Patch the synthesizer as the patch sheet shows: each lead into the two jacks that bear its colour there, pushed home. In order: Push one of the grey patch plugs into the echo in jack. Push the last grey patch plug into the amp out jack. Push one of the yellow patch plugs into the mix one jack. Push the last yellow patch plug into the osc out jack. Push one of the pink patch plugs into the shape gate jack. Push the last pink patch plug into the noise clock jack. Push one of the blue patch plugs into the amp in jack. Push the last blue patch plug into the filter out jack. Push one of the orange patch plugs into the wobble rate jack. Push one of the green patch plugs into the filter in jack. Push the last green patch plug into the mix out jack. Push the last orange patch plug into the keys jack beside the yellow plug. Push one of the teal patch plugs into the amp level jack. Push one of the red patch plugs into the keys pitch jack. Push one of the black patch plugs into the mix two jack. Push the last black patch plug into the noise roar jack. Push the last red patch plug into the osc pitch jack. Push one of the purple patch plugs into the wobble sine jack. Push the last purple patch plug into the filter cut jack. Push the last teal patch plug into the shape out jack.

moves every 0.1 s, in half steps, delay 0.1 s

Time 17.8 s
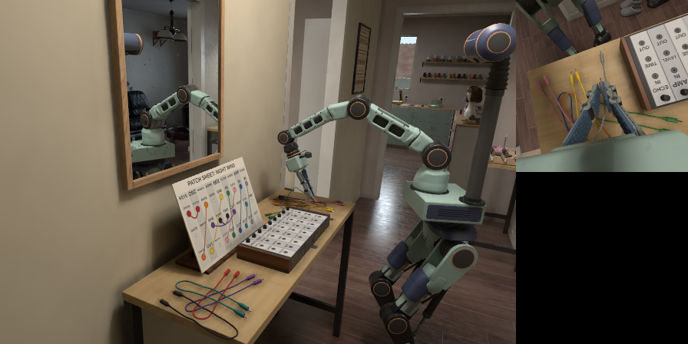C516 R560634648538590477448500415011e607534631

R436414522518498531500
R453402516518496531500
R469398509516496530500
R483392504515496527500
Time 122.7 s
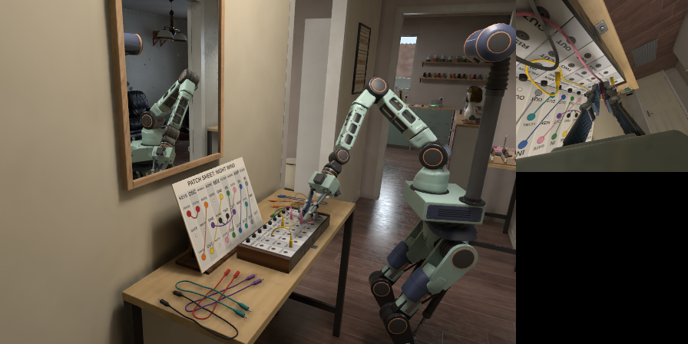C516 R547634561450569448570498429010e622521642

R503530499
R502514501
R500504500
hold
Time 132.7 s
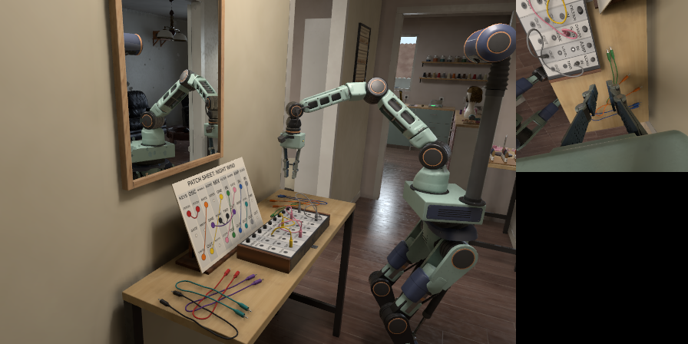C516 R540612640499600499412500548024e626521650

R508510563488536510500e540520569
R509508561488534510500e541520565
R509512561487534512500e544512553
R509516559489534513500e546508548
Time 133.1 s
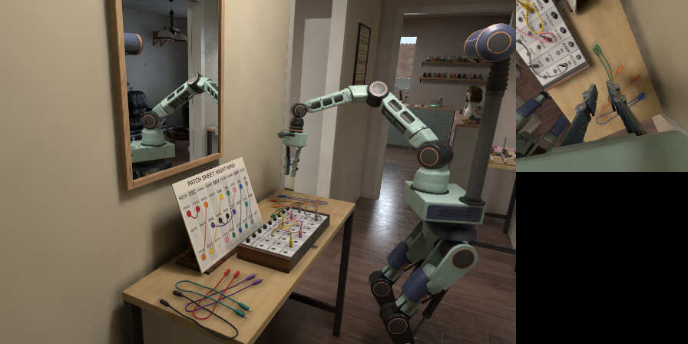C516 R541614654490599490429500570024e635524663

R510516557491534514500e546510548
R510516557491534514500
R512518558491534514500
R513522556492534514500e546506531
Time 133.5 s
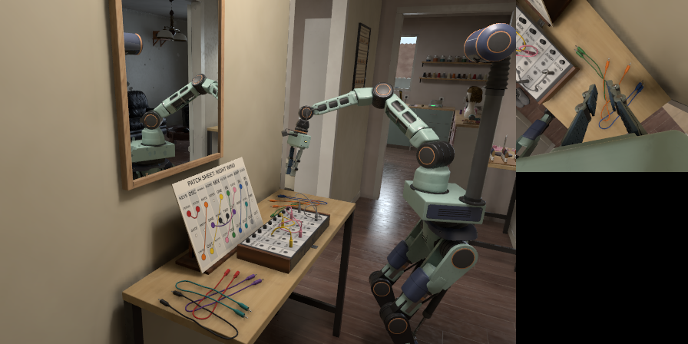C516 R543617667477596487449500586024e645526672

R513524554494534517500e550510532
R515528555494534517500e548504525
R514528553495534518500e542496514
R515530551498536516500e534492507
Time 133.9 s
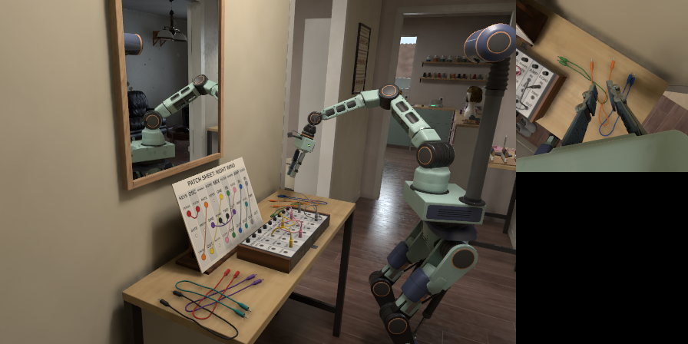C516 R546623679462592490473500596024e655527677

R516532547498536516500e525488501
R517536545498534516500e517484496
R517540541500534517500
R517544539502534516500
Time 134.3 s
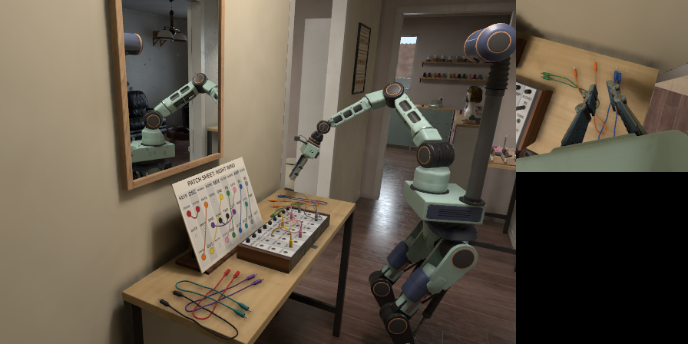C516 R549630689450587500499500600024e659524676

R516544532503532514500
R513544528501528513500
R508534518501518509500
R506526511502510505500
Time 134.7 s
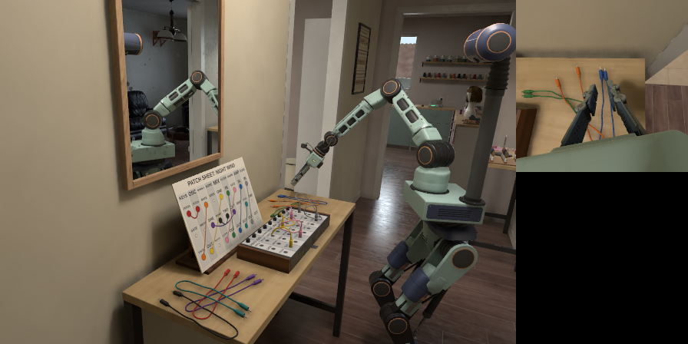C516 R553640696442581512521501598024e651520670

R502510505
hold
hold
hold
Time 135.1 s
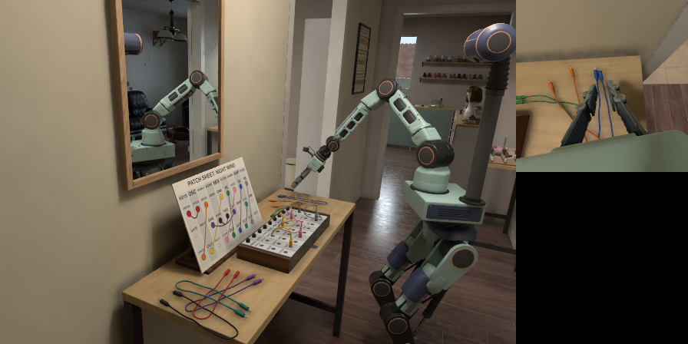C516 R553642697441580514524500597024e649520668

R491508501500500504494
R481516504502500511500
R471526504504498519500
R466530506506498524500
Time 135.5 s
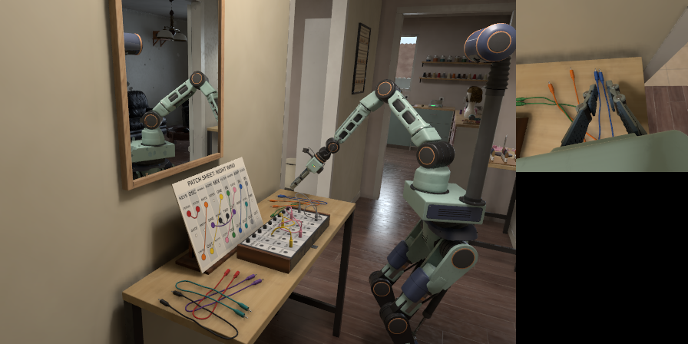C516 R550644697437576515524501597018e644523669

R462534509507498526500
R463532507507498526500
R472526506507500522500
R479518505505500515500
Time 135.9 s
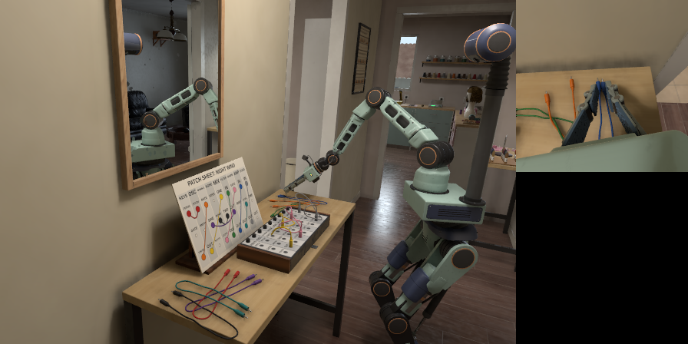C516 R542652699424562517522501598018e636532671

R490510503503500508500
hold
hold
hold
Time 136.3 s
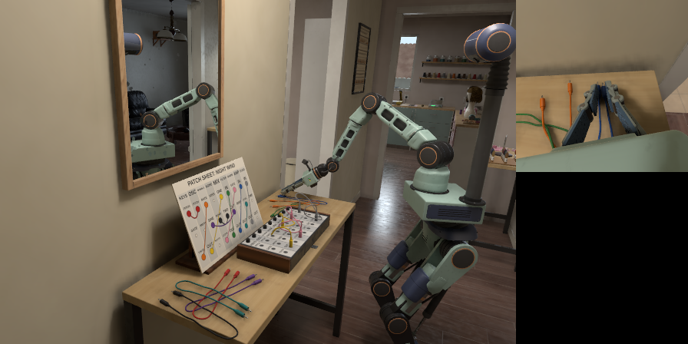C516 R541653699420558518522500598018e634535672

R516500498499502502496
R530502494499504502500
R523510496e505502504
R505520498e499514508
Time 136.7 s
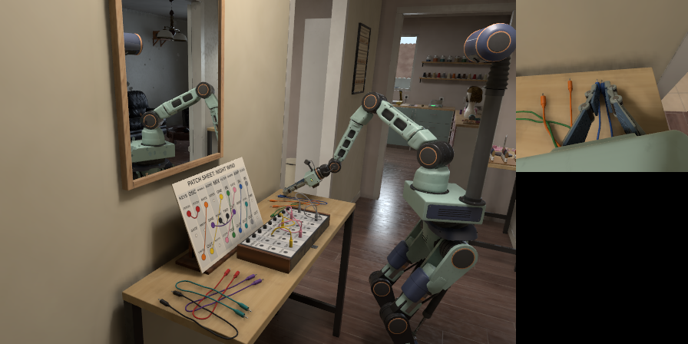C516 R545653699420557519524500597014e635534672

R500524500e495518509
R500518500e494514504
R503512499e497508503
hold
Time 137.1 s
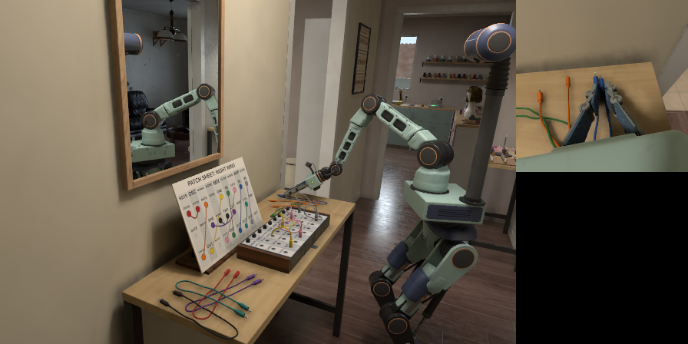C516 R545657698420556519524500597013e635537673

hold
hold
hold
hold
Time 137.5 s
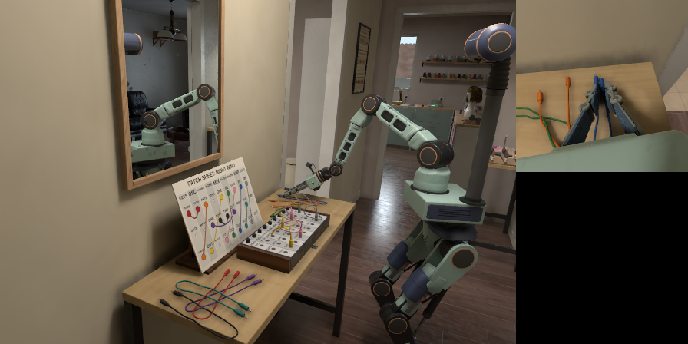C516 R545657698420556519524500597013e635537673

hold
R502508501499502497524
R502504501
R501502498
R499502497501498498503
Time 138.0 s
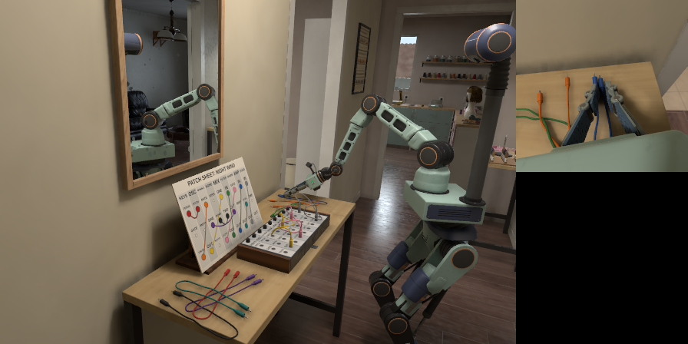C516 R545656699420556520525501597026e635536673

R492502499501498498500
R484502502
R477502504
R476502506
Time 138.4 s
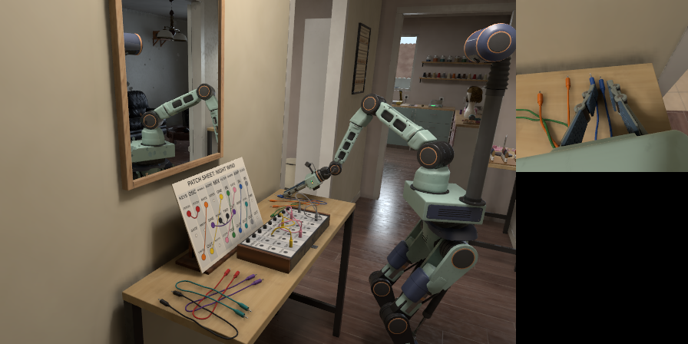C516 R543656699420557519524500597024e634537673

R486506503
R493508502
hold
R499508502
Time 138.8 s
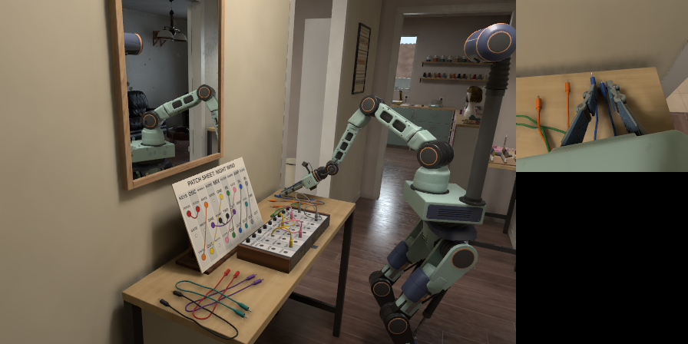C516 R540656699420557519524501597024e633538673

hold
hold
hold
hold
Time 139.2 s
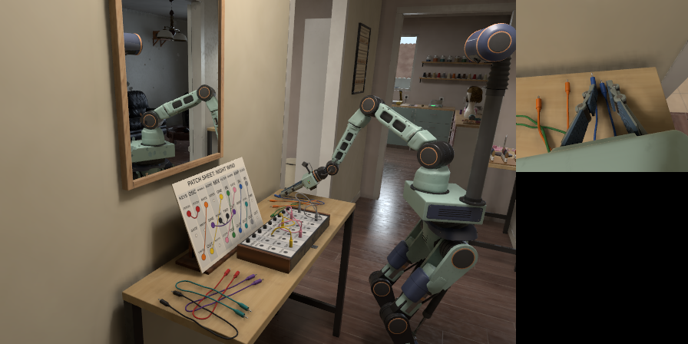C516 R540656699420557519524501597024e633538673

hold
hold
hold
hold
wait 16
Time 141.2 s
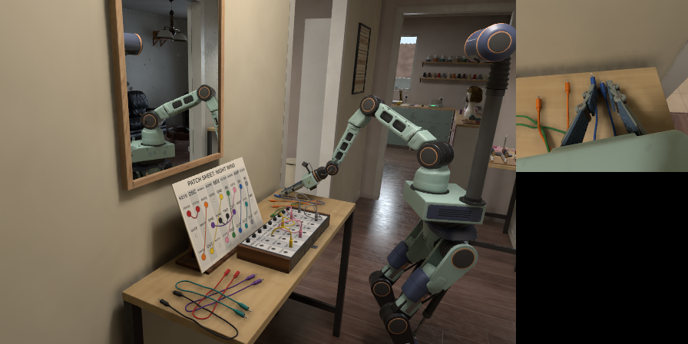C516 R540656699420557519524501597024e633538673

hold
hold
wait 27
R500504500
R499500502
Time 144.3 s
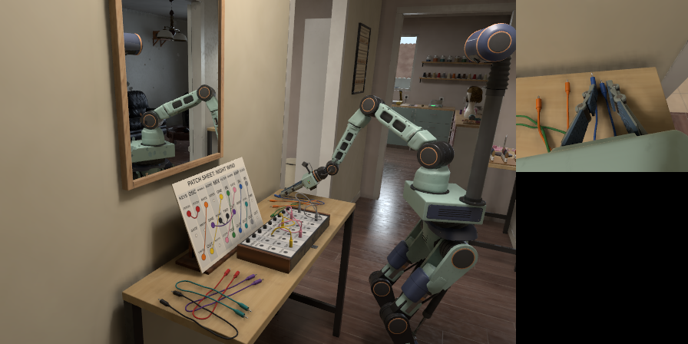C516 R540656699420557519524501597024e633538673

R497500501
R495502502
hold
hold
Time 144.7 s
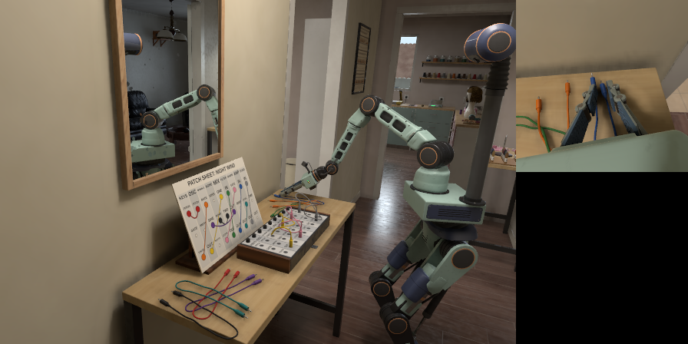C516 R539656700420557519524500597024e633538672

R500502500501500498476
hold
hold
R501502503500502500500
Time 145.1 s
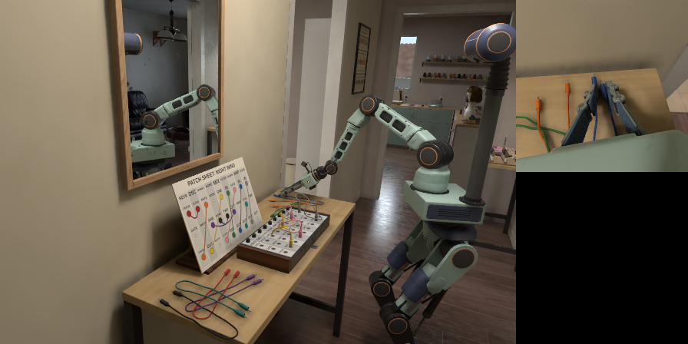C516 R539656699420557519524500597012e632538672

hold
R500502500500500500500
hold
hold
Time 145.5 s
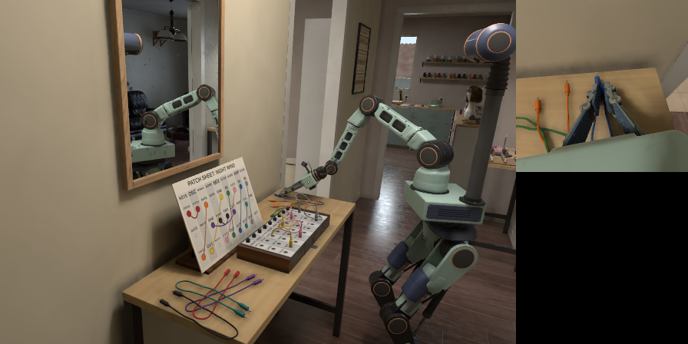C516 R539656700420557520524500597011e632538672

hold
hold
hold
hold
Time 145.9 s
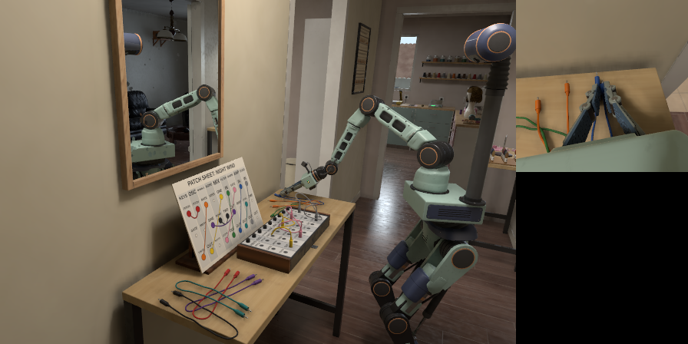C516 R539656700420557520524500597011e632538672

hold
hold
hold
hold
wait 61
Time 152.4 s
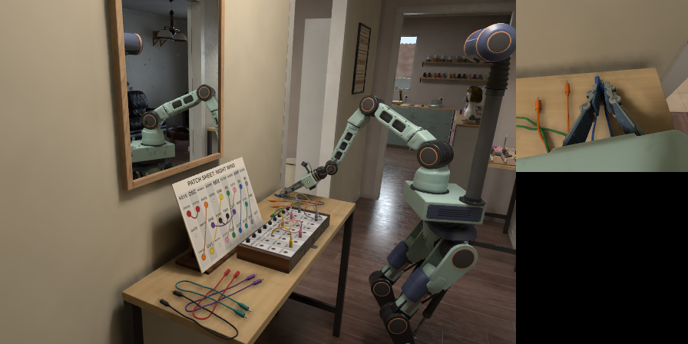C516 R539656700420557520524500597011e632538672

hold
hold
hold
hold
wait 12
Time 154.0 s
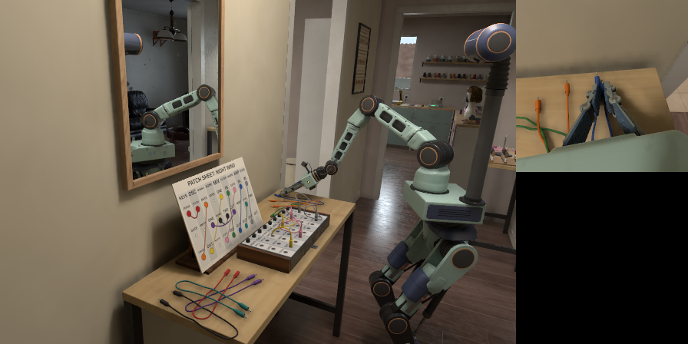C516 R539656700420557520524500597011e632538672

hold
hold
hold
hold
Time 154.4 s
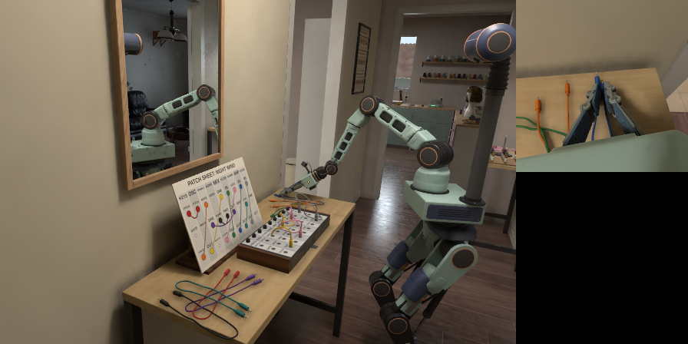C516 R539656700420557520524500597011e632538672

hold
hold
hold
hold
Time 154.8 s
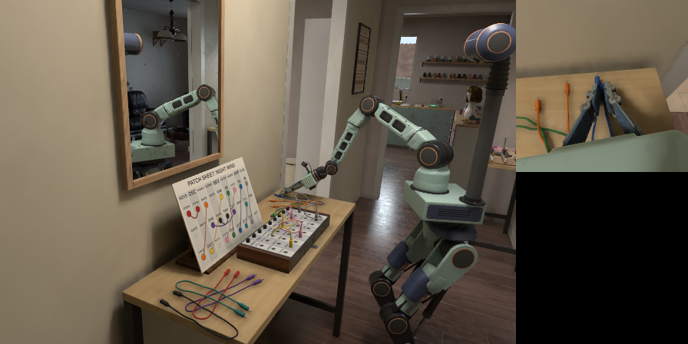C516 R539656700420557520524500597011e632538672

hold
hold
R499494502
R502488505
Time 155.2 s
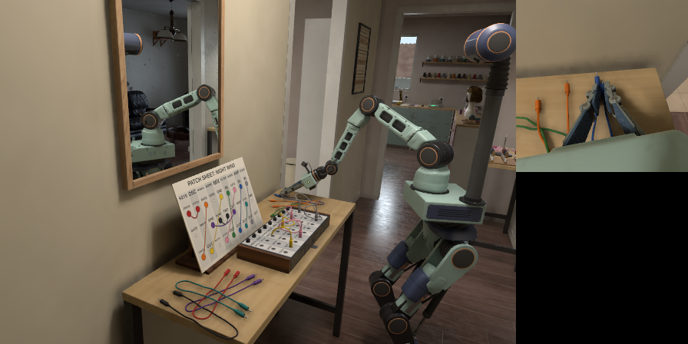C516 R539656700420557520524500597011e633537672

R509484514
R517488522
R520498525
R517508524
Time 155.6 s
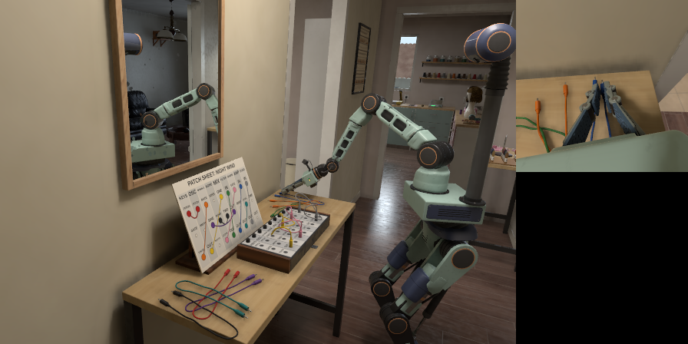C516 R542654703421557520524500597011e636536674

R511512515
R504514506500500500513
hold
hold
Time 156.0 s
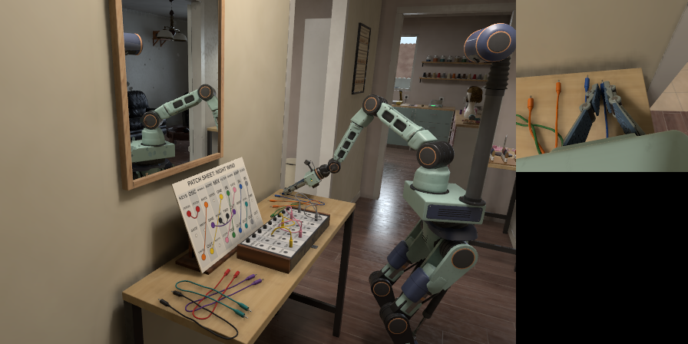C516 R544656706420557519524500597016e637538676

R500500500
R500502500
R500508500
R500512500e500510506
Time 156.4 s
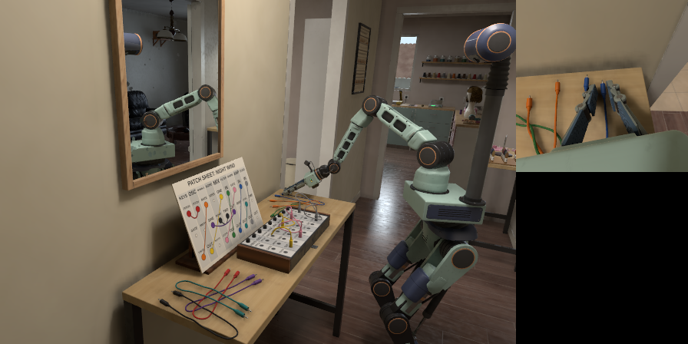C516 R544657706420557520524500597024e637539676

Re500508504
R500508500
R500508500501500498500
hold
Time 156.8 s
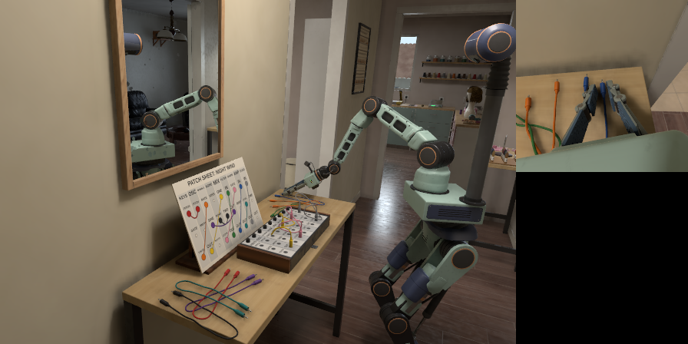C516 R544657706420557520524500597024e637539676

R500508500501500498490
R500506500501500498476
R500504500
R501502503
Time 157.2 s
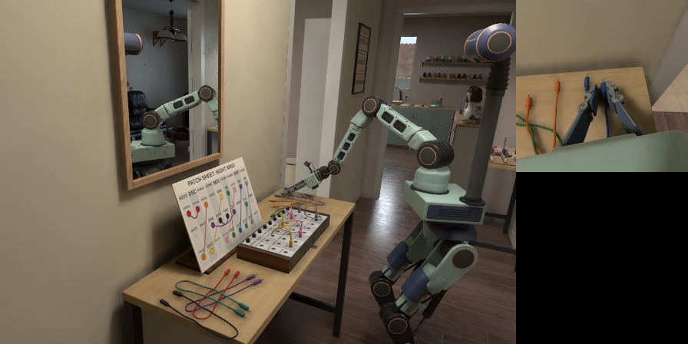C516 R544657705420557520524500597012e637539676

hold
hold
hold
R503486499
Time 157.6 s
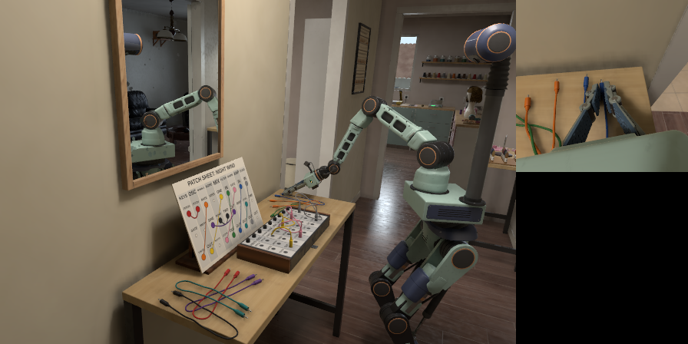C516 R544657706420557520524500597011e636539676

R508468497499498497500
R522446487498490495500
R539436476497482490500e570442501
R547438471498478489500e585446507
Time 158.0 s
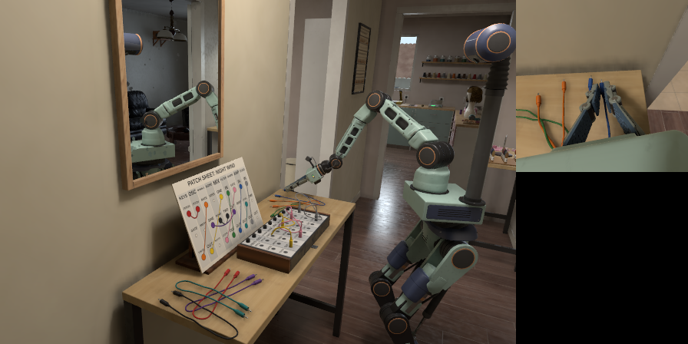C516 R549647703422561514518500598011e645529674

R549446467498476489500e591458509
R549448467499474487500e583460502
R544450470499474487500e544452474
R537452471499476487500e500442444
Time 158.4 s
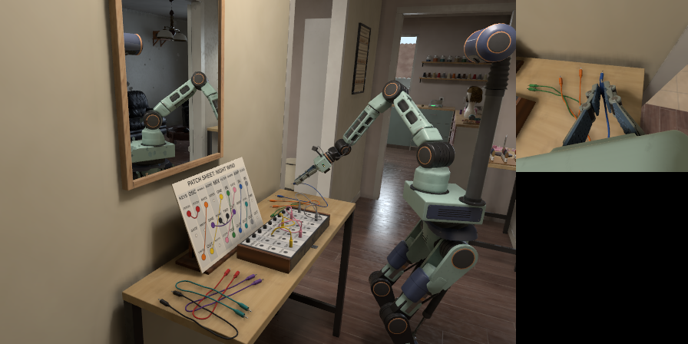C516 R559635697427568501500499600011e660519673

R531446463499474485500
R532430456501472481500
R528420455502470477500
R519414456506468474500
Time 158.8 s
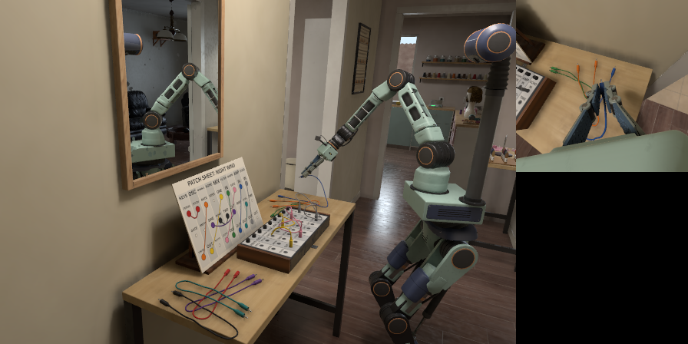C516 R566621688437577488480499598011e656506655

R508410456506468474500
R501408458507468475500
R498402461509470476500
R494398459509470476500
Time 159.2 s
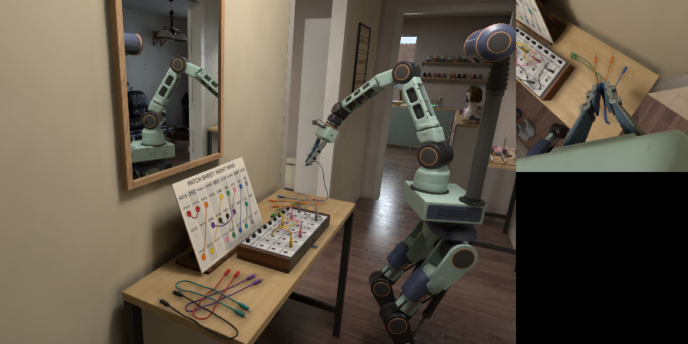C516 R567601679456588481458499591011e655499640

R492398459509470478500
R494398459510468480500
R497398458511468483500
R499394457513468483500
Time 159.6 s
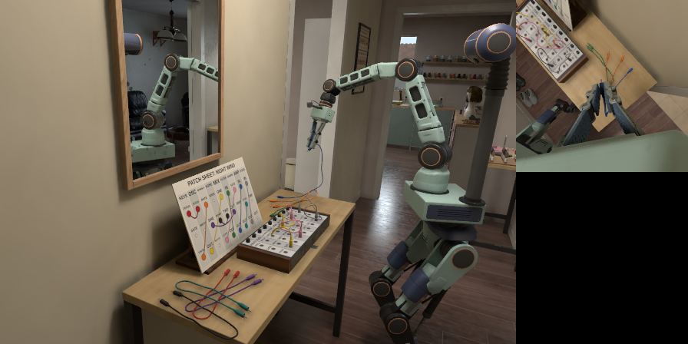C516 R566579671474594480438499579011e654497633

R502396460512468485500
R509398465511468487500
R515406472509472488500
R516428480507478492500
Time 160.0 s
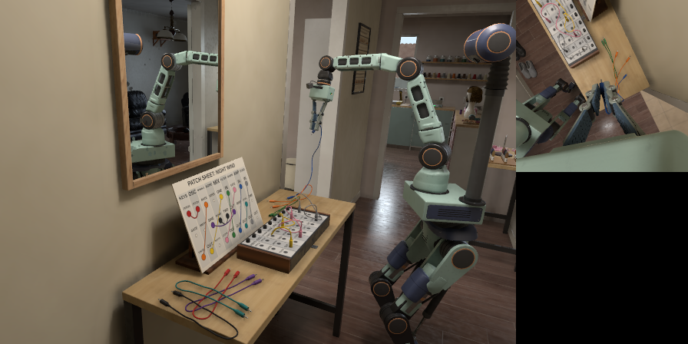C516 R568557663487598485422499563011e653496629

R516446487504482495500
R519454490503484497500
R518462492503488497500
R515474493503492499500
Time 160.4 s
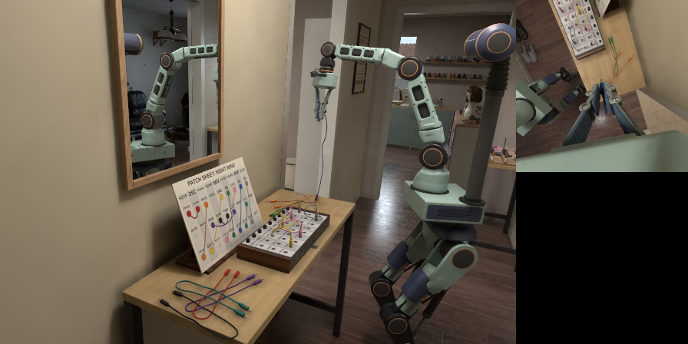C516 R572547661491599487415499553011e653495628

R513476494503492497500
R514464492503488497500
R517454489504484495500
R519454490504486495500
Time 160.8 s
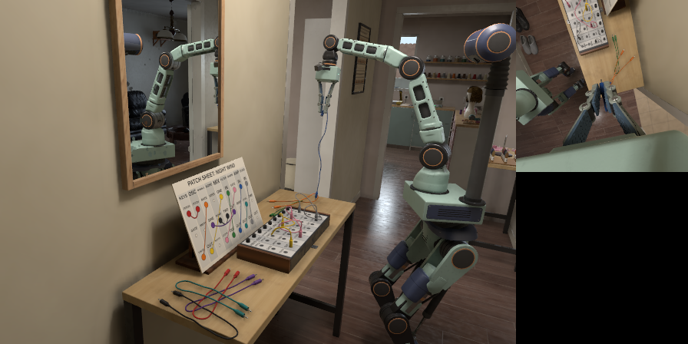C516 R575539659494599489411500546011e654495627

R518462492503488497500
R517474496503490499500
R511486498
R504494500
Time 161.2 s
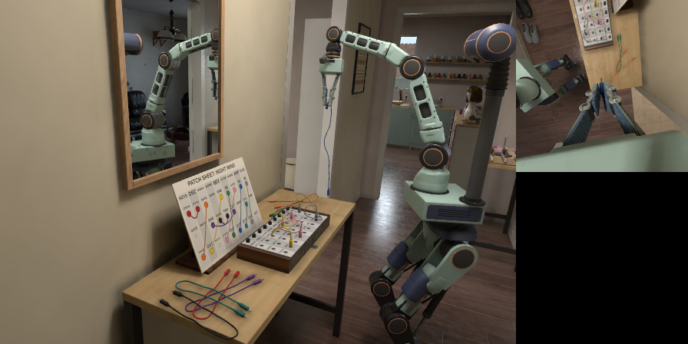C516 R579533658496599491408500539011e654495626

hold
hold
hold
hold
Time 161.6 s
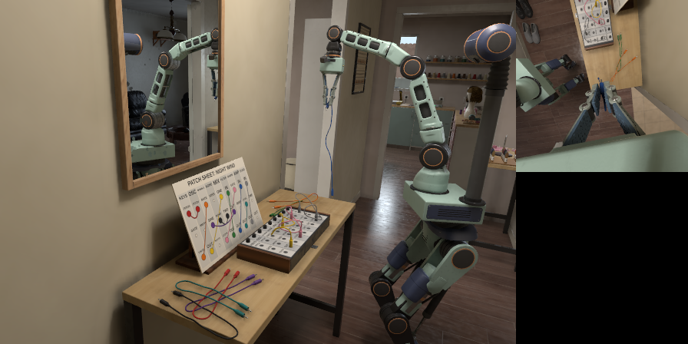C516 R579533658496599491408500539011e654495627

hold
hold
hold
hold
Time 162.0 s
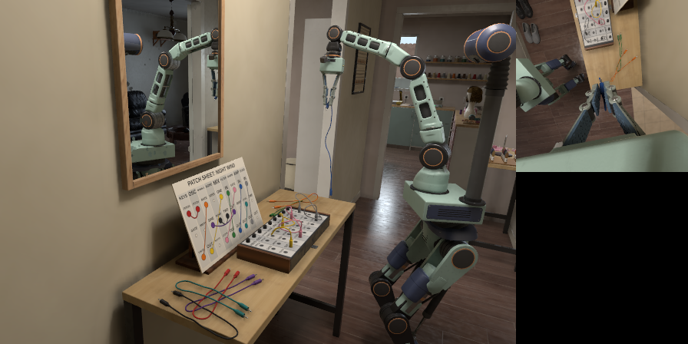C516 R579533658496599491408500539011e654495627

hold
hold
hold
hold
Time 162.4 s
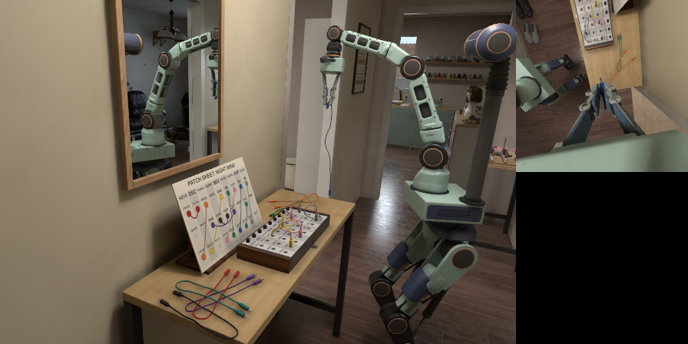C516 R579533658496599491408500539011e654495626

hold
R506504500501498498500
R515512499501494498500
R523520500502492501500
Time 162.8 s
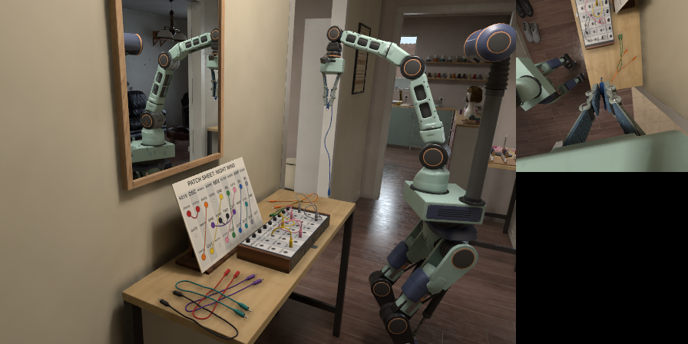C516 R580534658497600491407501537011e655494626

R530526499502490501500
R530528499503488499500
R526532499501488498500
R522534500501488498500
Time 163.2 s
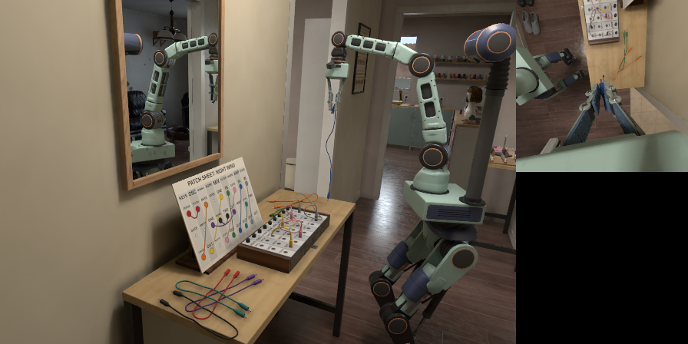C516 R586540658498600492405500530011e662492622

R524534499502488501500
R529530498502488501500
R531530497501488498500
R528530500501488498500
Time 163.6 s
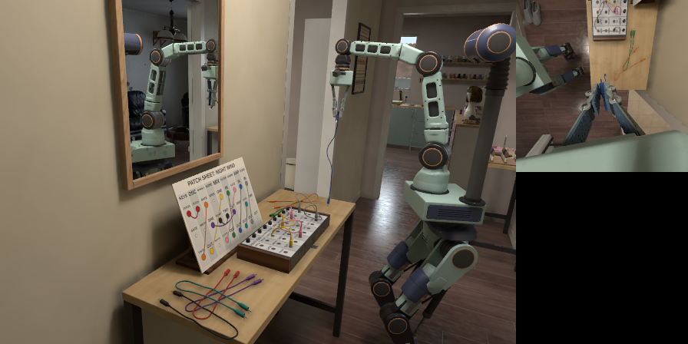C516 R592547658498600492402500521011e668490618

R523530500503488499500
R518526498503490499500
R511524498501492498500
R507530498503492499500
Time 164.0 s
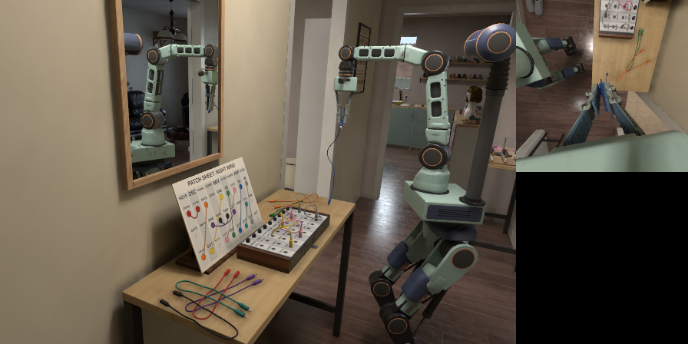C516 R596554657500600493401501513011e671489616

R507540498504488500500
R507556494506482500500
R505572493506478500500
R501586487511472500500
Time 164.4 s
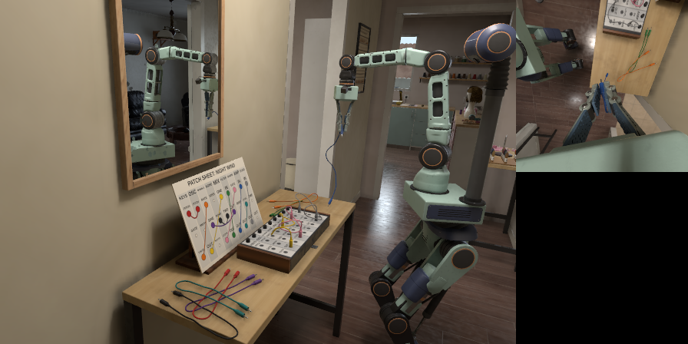C516 R598566657500600497400501501011e673489615

R495596479515466501500
R484596468516464504500
R476592461516464504500
R466582455516466504500
